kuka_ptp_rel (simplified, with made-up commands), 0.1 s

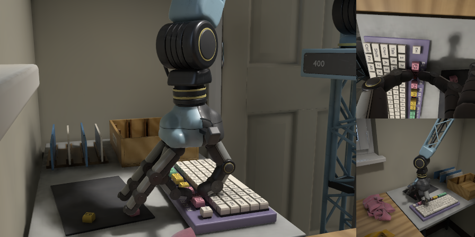R joints 5 49 13 107 -19 29 36, 674 57 37, -5 1 -100, 96 -27 -5, 10, tips 0 -18 158, 30 126 156, 0 15 160, -30 126 156. Torso joints 533. Base. Camera 1053 587 306, -53 -82 -18, -84 54 0

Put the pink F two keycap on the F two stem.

GRIP(9.4)
SET_thumb({thumb_x 0.0, thumb_y -2.0, thumb_z 1.0})
SET_middle({middle_x 0.0, middle_y 3.0, middle_z 1.0})
